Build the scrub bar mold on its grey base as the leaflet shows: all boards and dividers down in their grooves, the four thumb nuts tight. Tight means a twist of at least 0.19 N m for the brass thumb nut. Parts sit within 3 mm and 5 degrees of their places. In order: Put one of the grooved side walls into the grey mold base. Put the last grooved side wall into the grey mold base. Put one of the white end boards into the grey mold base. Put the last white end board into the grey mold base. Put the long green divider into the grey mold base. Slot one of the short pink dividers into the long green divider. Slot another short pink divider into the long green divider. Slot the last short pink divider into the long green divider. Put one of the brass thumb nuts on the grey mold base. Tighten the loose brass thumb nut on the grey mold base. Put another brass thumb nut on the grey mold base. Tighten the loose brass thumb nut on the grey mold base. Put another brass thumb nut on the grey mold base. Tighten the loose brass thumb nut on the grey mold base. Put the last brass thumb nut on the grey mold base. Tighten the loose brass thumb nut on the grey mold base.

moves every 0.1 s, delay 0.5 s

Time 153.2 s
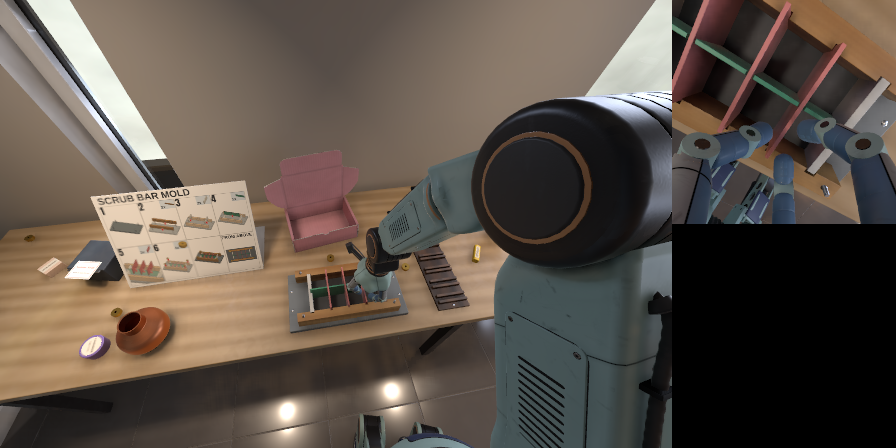C550 R521664330492599507597506524031t500477647i521511647m480511647e541527283 E508550

R470501543501453498500
R471504541502454498500
R475509537503452498500
R481517528503451499500
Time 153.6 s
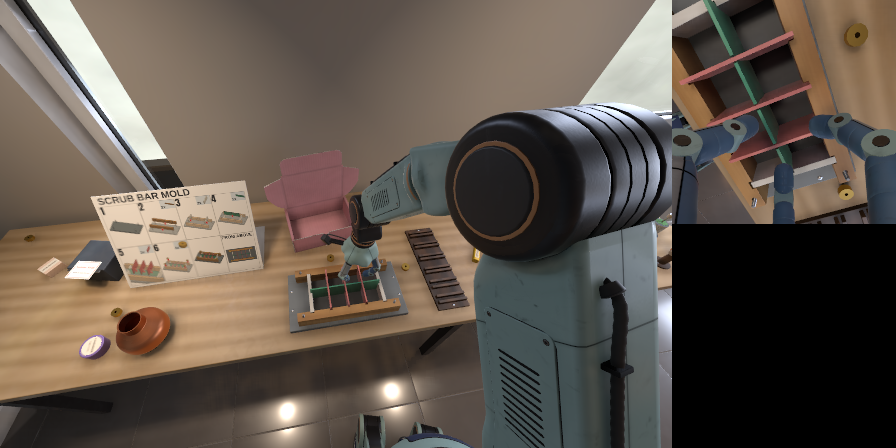C550 R512659344493600500561505579049t500467647i528516647m472516647e538531286 E508550

R489528515502450499500
R496534506502457499500
R499531502502476500500
R500523500501491501500
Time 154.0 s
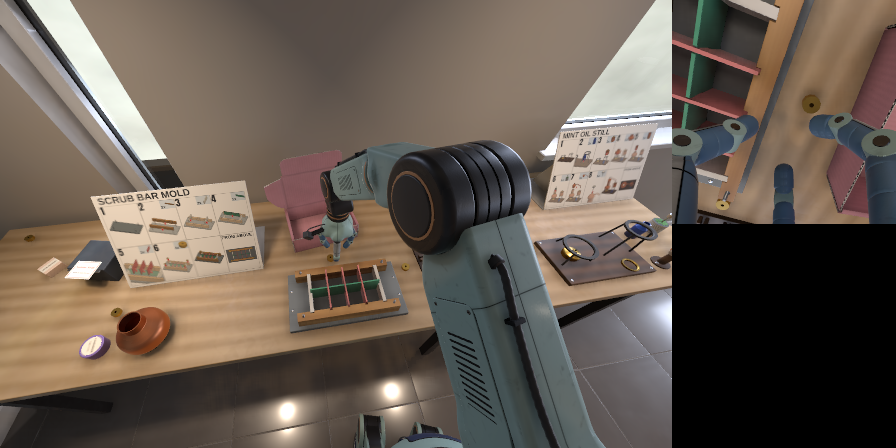C550 R499660362498600497492503600049t500467647i528516647m472516647e529545297 E508550

R500512500
R500503500501500500500
hold
hold
